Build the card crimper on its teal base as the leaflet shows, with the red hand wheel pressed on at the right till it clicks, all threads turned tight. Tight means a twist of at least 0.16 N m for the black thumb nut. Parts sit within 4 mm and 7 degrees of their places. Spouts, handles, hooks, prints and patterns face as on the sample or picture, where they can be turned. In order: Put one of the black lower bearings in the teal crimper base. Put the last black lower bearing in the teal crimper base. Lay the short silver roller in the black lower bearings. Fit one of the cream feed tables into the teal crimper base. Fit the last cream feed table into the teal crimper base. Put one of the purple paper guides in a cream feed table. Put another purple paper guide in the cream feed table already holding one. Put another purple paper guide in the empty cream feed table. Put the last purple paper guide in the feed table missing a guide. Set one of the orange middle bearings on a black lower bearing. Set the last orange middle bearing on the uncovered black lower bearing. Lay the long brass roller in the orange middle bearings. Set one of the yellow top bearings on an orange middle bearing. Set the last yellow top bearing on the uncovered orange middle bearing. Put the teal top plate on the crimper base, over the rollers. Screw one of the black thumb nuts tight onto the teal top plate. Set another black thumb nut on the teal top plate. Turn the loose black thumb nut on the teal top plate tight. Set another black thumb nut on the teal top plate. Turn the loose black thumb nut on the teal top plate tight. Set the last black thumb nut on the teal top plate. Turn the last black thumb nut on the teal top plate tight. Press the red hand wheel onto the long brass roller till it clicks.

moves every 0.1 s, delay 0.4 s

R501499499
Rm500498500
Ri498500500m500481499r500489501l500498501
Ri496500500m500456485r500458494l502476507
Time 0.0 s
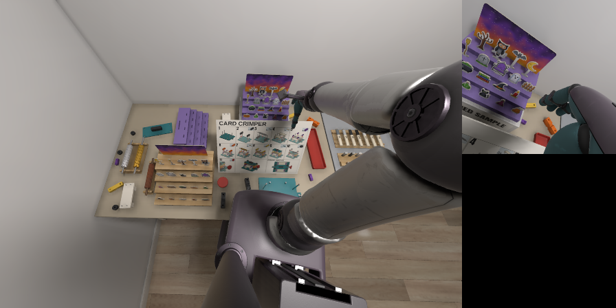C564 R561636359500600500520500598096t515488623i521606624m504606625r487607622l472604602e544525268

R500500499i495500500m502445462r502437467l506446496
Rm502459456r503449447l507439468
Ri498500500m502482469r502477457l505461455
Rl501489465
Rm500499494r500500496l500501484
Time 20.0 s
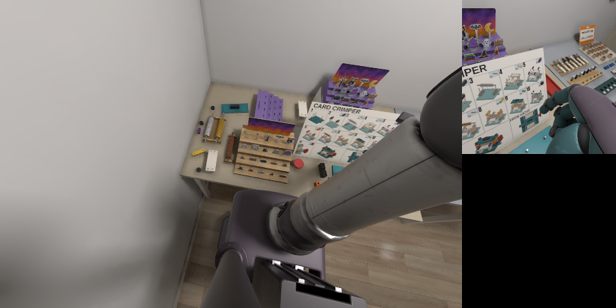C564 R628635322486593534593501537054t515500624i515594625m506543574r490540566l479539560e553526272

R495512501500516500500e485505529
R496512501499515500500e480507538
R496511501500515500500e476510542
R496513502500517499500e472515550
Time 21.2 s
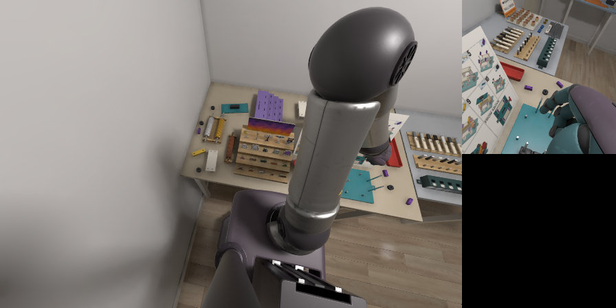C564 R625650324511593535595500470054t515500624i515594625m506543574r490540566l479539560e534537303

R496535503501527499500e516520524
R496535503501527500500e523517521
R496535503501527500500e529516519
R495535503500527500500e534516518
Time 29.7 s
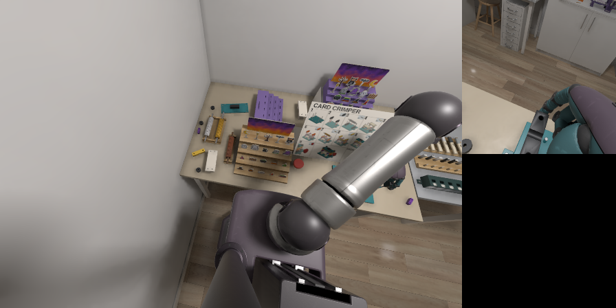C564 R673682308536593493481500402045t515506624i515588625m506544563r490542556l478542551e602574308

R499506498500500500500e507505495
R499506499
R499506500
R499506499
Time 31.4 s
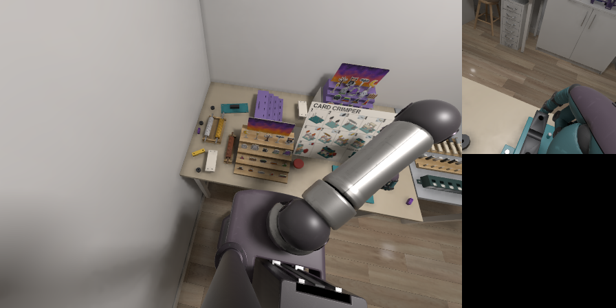C564 R672689307536593493480500402045t515506624i515588625m506545563r490543556l478542551e605579307

R499525500
R499530499
R499532499
R499533499
R499531499
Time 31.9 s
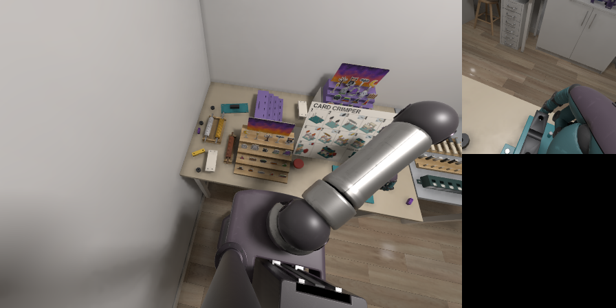C564 R673693308536593493480500402045t515506624i515588625m506545563r490543556l478542551e606582307

R499525499
R499518499
R499510499
hold
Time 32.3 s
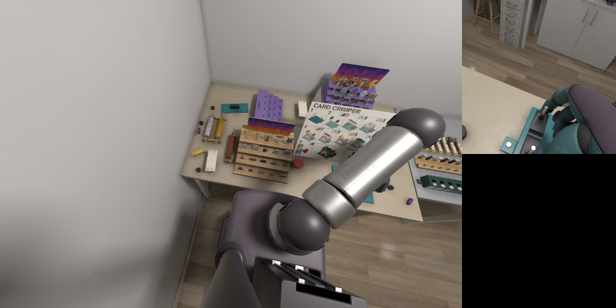C564 R672701307536593493480500402045t515506624i515588625m506545563r490543556l478542551e608588308

hold
hold
Rt501513500i501487500
Rt500505500i500495500
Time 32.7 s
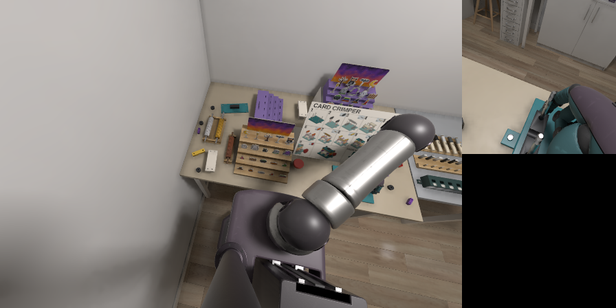C564 R672708307536593493480500402045t515506624i515588625m506545563r490543556l478542551e609594309

Rt500499500i500501500
Rt500497500i500503500
Rt500495500i500505500
Rt500495500i500505500m500499505r500498504l500498503
Ri500503500m500498507r500499503l500499503
Rt500499500m500498507r500498507l501498506
Rm500500506r500499504l501499503
Rm500500504l501498504
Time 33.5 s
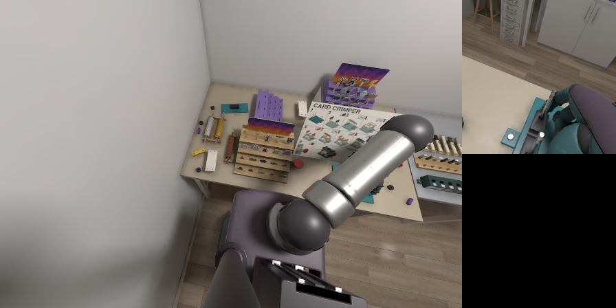C564 R672709307536593493480500402051t515503624i515591625m506545563r490543556l478542551e609594309

Rm500500503r500500502l501499503
Rr500500502
Rr500500502
Rr500500502l500500501
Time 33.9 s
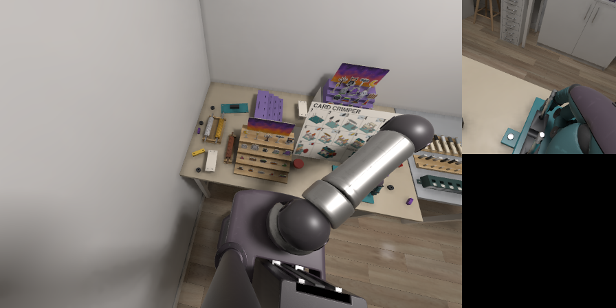C564 R672709307536593493480500402054t515500624i515594625m506543571r490540562l478540556e609594309

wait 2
R499493500
R499486500
R499471499e494477499
R499457499e491467498
R499447499
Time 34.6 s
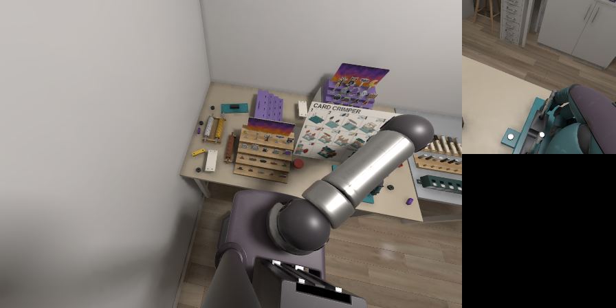C564 R672709307536593493480500402054t515500624i515594625m506543574r490540566l479539559e609594309

R499444499
R499453499
R499465499
R498479499
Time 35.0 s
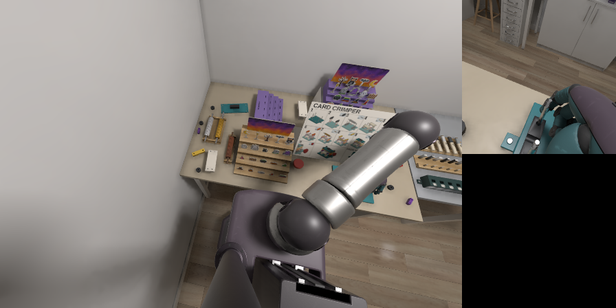C564 R672703307537593493480500402054t515500624i515594625m506543574r490540566l479539559e608589309

R499489499
hold
hold
hold
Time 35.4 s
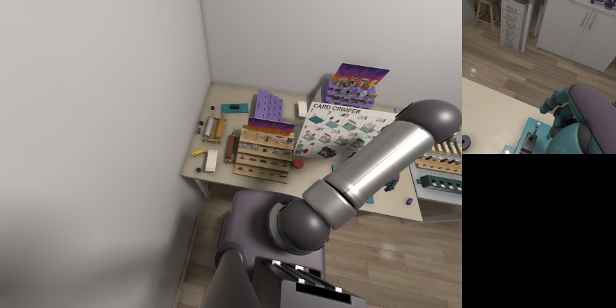C564 R673688308537593493480500402054t515500624i515594625m506543574r490540566l479539559e605578306

hold
Rt500498500i501502500m500500504
Rt500495500i504506500m499505523
Rt500491499i506508500m499528544
Rt500490499i507509499m500552544
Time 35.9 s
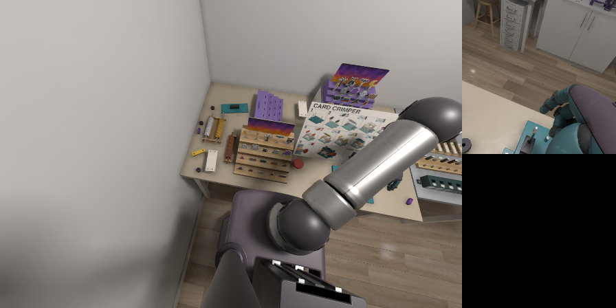C564 R673685307536593493480500402054t515500624i515594625m506543574r490540566l479539559e604576306

Rm501555527
Rm501538507
Rm501517500
hold
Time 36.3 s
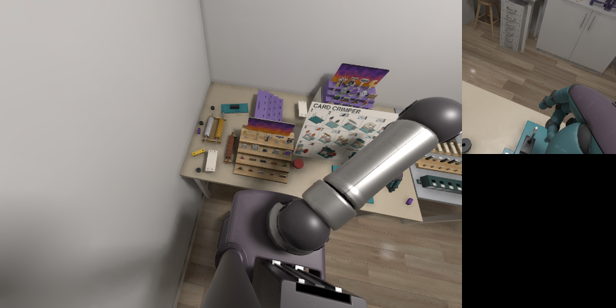C564 R673685307536593493480500402071t515493624i520602625m505557610r490540566l479539559e604576306

hold
R493497502500496500500
R487494504500492501500
R477489509500485501500
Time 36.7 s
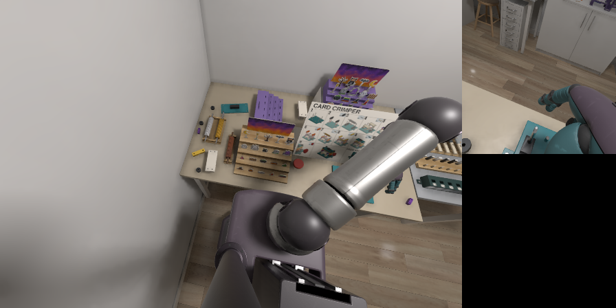C564 R673685307536593493480500402096t515488623i523606624m506606625r490540566l479539559e604576306

R470484512500480501500t500510501i500495501m500494500
R464482514500476502500t500517501i500488501m500488500
R462481515500475502500t500515501i500487501m500488500
R461481515500474502500t500513500i501489500m500488500
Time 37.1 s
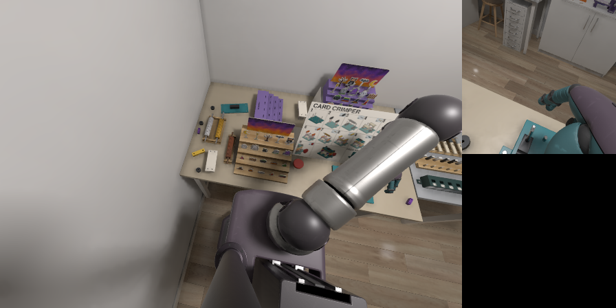C564 R671684308536593494485500401096t515488623i523606624m506606625r490540566l479539559e603574306

R461480516500474502500t500514500i501489500m500488500e465465498
R460480516500473502500t500514500i500489500m500488500
R461480516499473502500t500512500i500489500m500488500
R461481515499473502500t500503500i500489500m500488500
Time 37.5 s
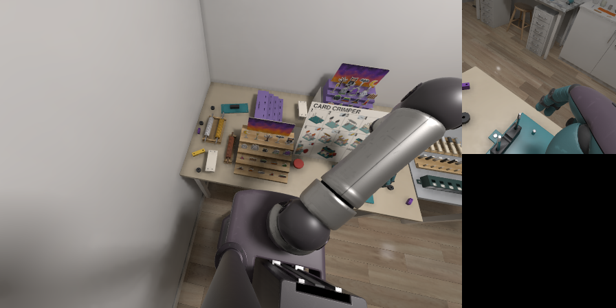C564 R661679313535594503509500400075t515504624i523593626m506594625r490540566l479539559e596564306

R461481516499474502500t500502500i500495500m500495500
R461481516499474502500t500502500i500495500m500495500
R461481516499474502500t500504499i500498499m500499499
R462481516499473502500t500502500i500498500m500498500
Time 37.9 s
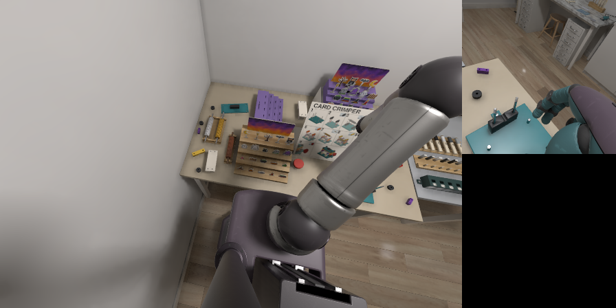C564 R649673319531594512537500407045t515519624i524579626m506579625r490540566l479539559e585553305

R462481516499473502500t500504499i500496499m500497499
R462481516498473502500t500498500i500501500m500501500
R462481516498473502500t500499500i499500500m500500501
R462482516498474501500i500501501m500501501
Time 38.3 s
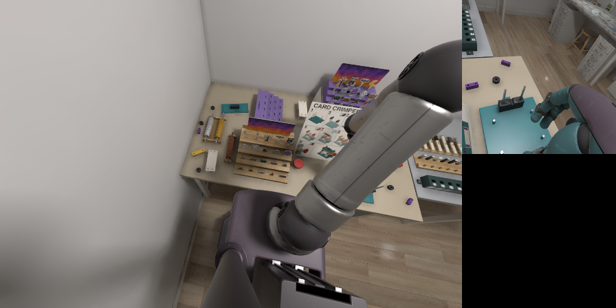C564 R637668324525595519561500421036t515522624i524573625m506573625r490540566l479539559e576545302

R462482516498474501500
R462482517498473500500
R462483517498473500500
R462484517498473500500
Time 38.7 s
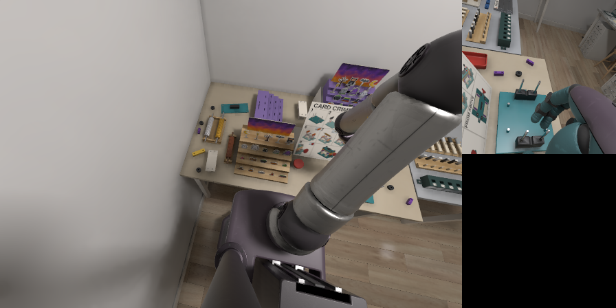C564 R625662330517596523581500442037t515522624i523573625m506573625r490540566l479539559e568538296

R462485517498474500500
R463486516498474500500
R463486516498473499500
R462488517498473499500
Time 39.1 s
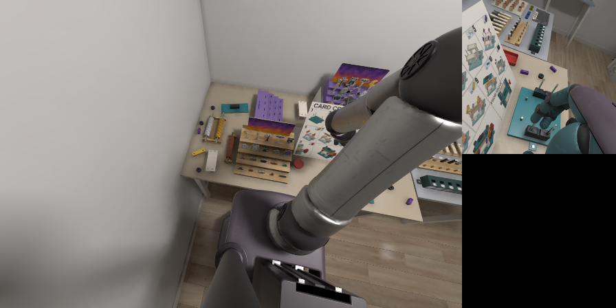C564 R613657336510596525594499467036t515521624i524572626m506573626r490540566l479539559e562533290

R462489517498473499500
R462490518498473500500
R463490517498474500500
R462491517498474500500
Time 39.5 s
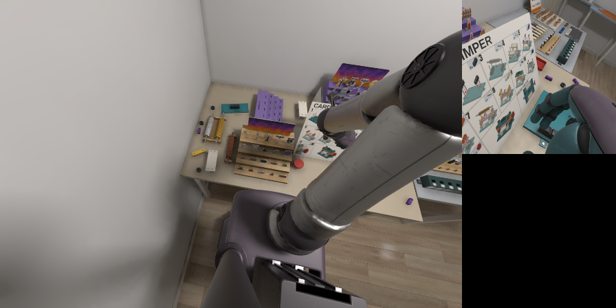C564 R602652341503597524600498495036t515521624i524572626m506573626r490540566l479539559e556530284

R462492517499473499500
R462494517499473499500
R462495517499473499500
R462496517498474499500
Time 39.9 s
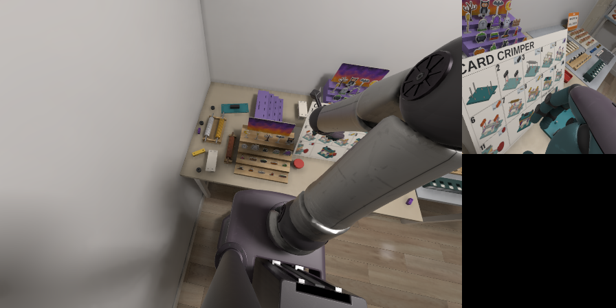C564 R588649348497598521597498526036t515521624i524572626m506573626r490540566l479539559e552527278

R462496517498474499500
R462497518498473499500
R463498518499473499500
R462499518499473499500
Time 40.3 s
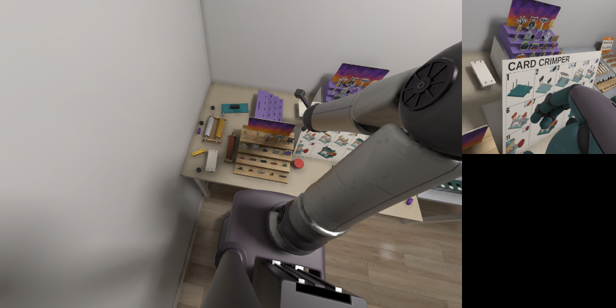C564 R578647353493598519587497549036t515521624i524572626m506573626r490540566l479539559e551527276

R462500518499473499500
R462501517499473499500
R462502517499474498500
R462502517499474498500
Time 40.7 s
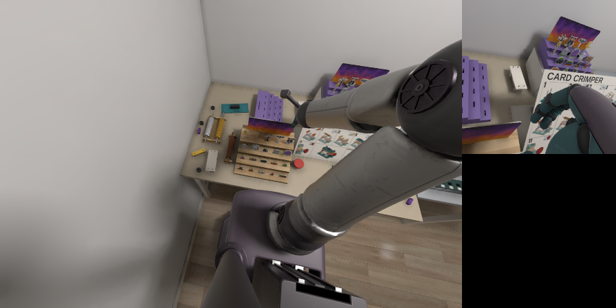C564 R566647358490598514570497572036t515521624i524572626m506573626r490540566l479539559e550527276

R461503518499474498500
R462504518499473499500
R462505518499473499500
R462506517499473499500
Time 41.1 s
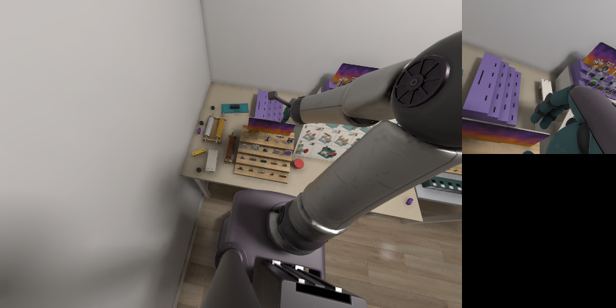C564 R554647364488599509546497589036t515521624i524572626m506573626r490540566l479539559e550527279

R461507517499473498500
R461508517499474498500
R461508517499474498500
R461509517499474498500e492512528
